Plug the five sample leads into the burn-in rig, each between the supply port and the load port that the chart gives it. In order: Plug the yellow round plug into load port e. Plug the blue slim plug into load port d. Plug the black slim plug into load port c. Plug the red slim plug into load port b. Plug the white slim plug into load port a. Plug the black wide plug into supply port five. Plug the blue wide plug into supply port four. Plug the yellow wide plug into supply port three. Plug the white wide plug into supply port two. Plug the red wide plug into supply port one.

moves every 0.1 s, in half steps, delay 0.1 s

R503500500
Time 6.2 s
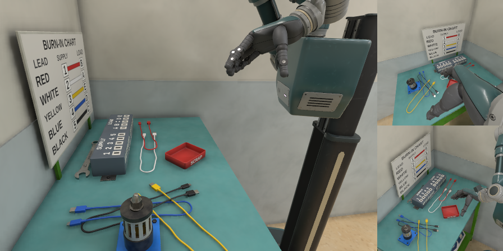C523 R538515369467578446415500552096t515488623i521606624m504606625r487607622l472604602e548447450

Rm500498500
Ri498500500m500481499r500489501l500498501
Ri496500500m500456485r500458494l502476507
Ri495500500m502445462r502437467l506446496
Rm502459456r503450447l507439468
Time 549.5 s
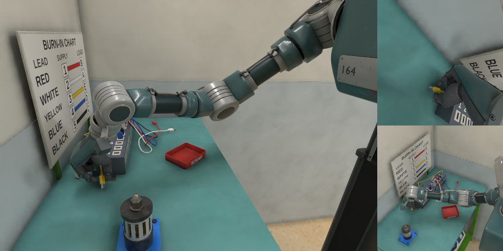C523 R449586366517594529403521489006t515532625i516563625m506543574r490540566l478539560e528544408

Rt500505500i500495500
Rt500505500i500495500
Rt500505500i501495500
Rt500505500i501495500
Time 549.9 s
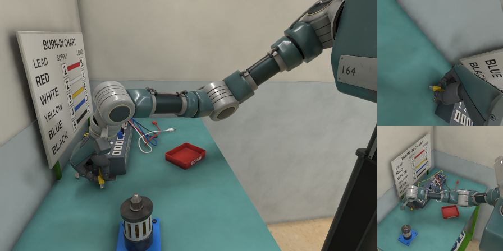C523 R449586366517594529403521489000t515537625i516558626m506543574r490540566l478539560e528544408

Rt500505498i501495498
Rt501514494i502486494m500500498r500500498l501500498
Rt503523489i504478489m500500497r500500497
Rt503525489i504477489l501500497
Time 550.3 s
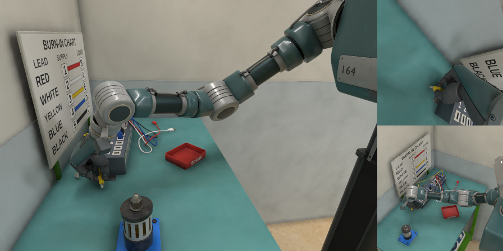C523 R449585366517594529403521489000t515539624i516556625m506543573r490540565l479539559e528544408

Rm500500497r500500497
Rm500500497r500500497l501500498
Rm500500497l501500498
Rm500500497r500500497l500500498
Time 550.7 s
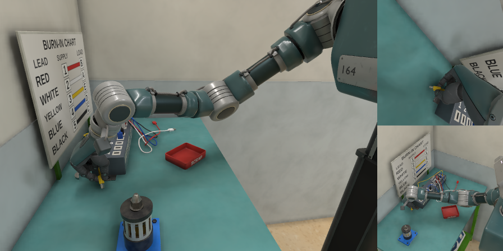C523 R449586366517594529403521489000t515539624i517556625m506544569r490540561l479539556e528544408

hold
Rt504524489m500500497r500501497l500500498
hold
Rt504525488i504476488m500500497r500501498l500501498
R503492500
R503486500t504526488i504475488m500501498r500501499
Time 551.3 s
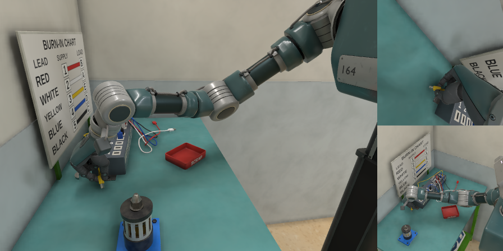C523 R449586366517594529403521489000t515539624i517556625m506544565r490541558l479540553e528544408

R501478498l500501499
R503472497r500501499
R501464498i504475487r499501499l500501499
R501456498
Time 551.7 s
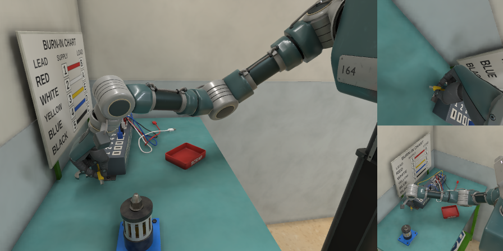C523 R449582366517594529403521489000t515540624i517556625m506545563r490542556l478541551e527543408

R503448500502494501500
R503444500500486503500
R505446504501474506500
R504454508501466506500
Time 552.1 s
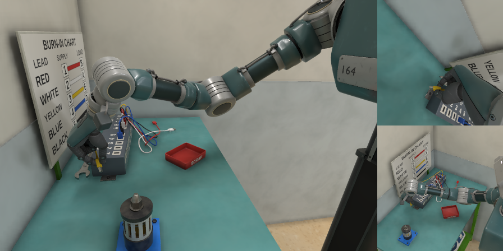C523 R449572366515594530403520485000t515539624i517556625m506545563r489542556l478542551e525541409

R505464512501462506500
R504470514499460507500
R504476517499460507500
R505480519498462506500
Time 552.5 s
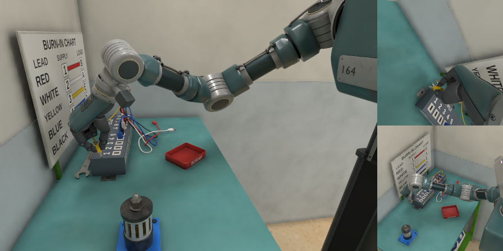C523 R449563369501595533412516456000t515539624i517556625m506545563r489542556l478542551e526539420

R506486521496462507500
R505492522498462509500e515494551
R504494524498462509500
R505496525498462509500t505526488r500501500
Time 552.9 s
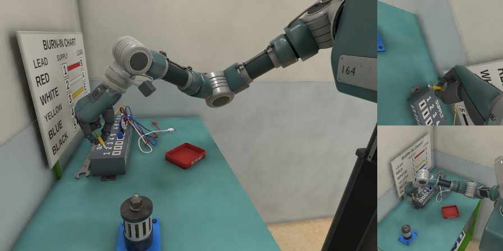C523 R449561373489595530425512435000t515539624i517556625m506545563r489542556l478542551e529539427

R507498526497462510500
R505498528497462510500
R504498529497464510500
R503500531497464510500
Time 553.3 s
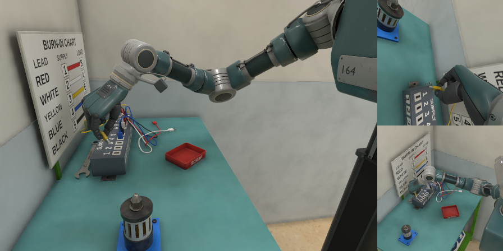C523 R449561379475594524445506417000t516539624i517556625m506545563r490543556l478542551e533538437

R504498532495462512500
R503498534494462510500
R505500535493464512500
R505502535494464513500
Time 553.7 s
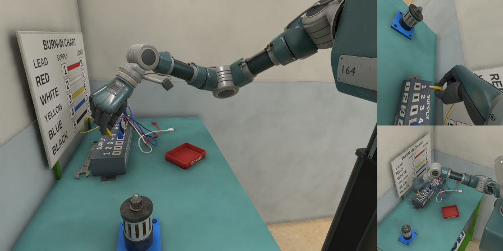C523 R449561385463592512470500405000t516539624i517556625m506545563r490543556l478542551e537537446

R503504537493464515500
R502508535492466516500
R503516531492470516500
R504520527491474514500
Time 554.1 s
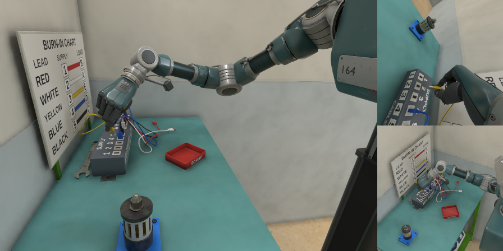C523 R449562393452588493498492400000t516539624i517556625m506545563r490543556l478542551e543537452

R504526517494482510500
R502528507496488507500
R502518501
hold
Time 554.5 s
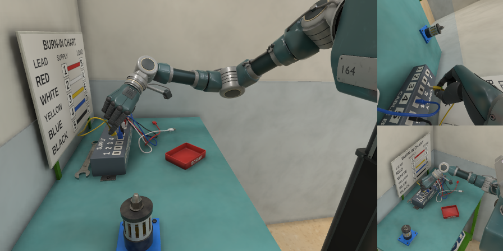C523 R449567396448584483511487401000t516539624i517556625m506545563r490543556l478542551e545539451

hold
R504498498
R504500498
R506506499501494496500
R510510501504488493500
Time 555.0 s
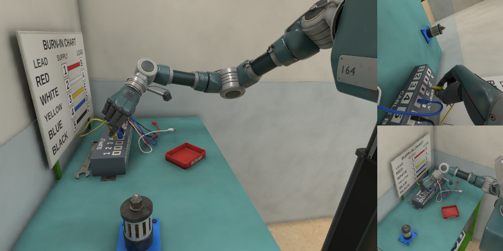C523 R449568396448584483512488401000t516539624i517556625m506545563r490543556l478542551e545539451

R510510501
R508506499501496498500t506526488i504475488
R506504499
R504502498
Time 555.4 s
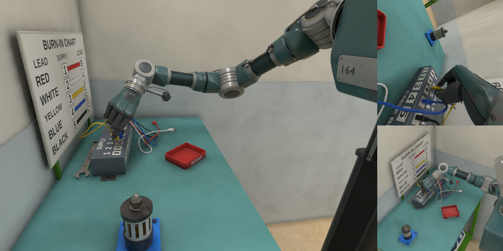C523 R451570396452586482517489402000t516539624i517556625m506545563r490543556l478542551e544538451

R504502498
R504502498
hold
hold
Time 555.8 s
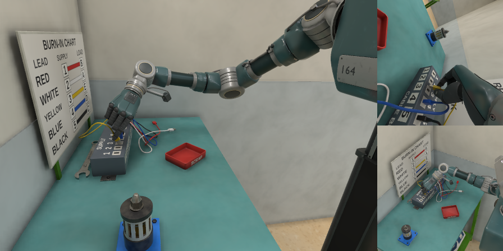C523 R451571396452586482517489402000t517539624i517556625m506545563r490543556l478542551e544539451

R501498498
R501494498
R504490498501500506500
R506488499500498513500
R509494505501496524500t503526488
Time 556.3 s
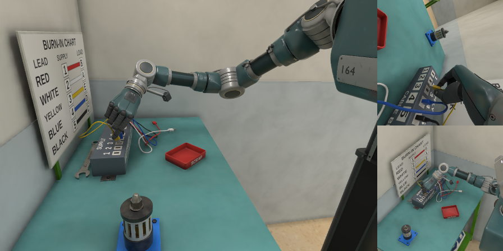C523 R451570396450585482517489402000t518539624i517556625m506545563r490543556l478542551e545539451

R511500509500496531500
R511502509500496534500
R511502509500496534500
R510504506501496533500
